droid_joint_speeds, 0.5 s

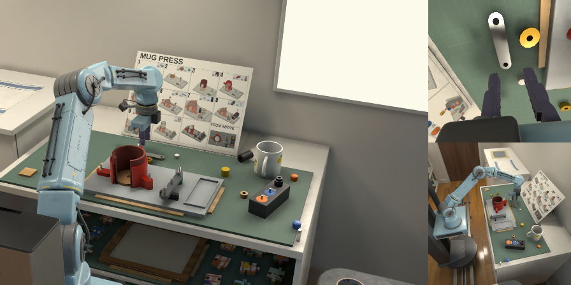R joints -20 48 -35 70 2 84 53, 679 29 935, -1 0 -100, -100 2 1, 29. Torso joints 442. Base. Camera -823 -572 1762, 86 22 -46, 27 -96 5

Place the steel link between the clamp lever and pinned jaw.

[0.00, 0.06, 0.03, 0.06, 0.08, -0.15, 0.01, 0.59, 0.000, 0.000, 0.000, 0.000]
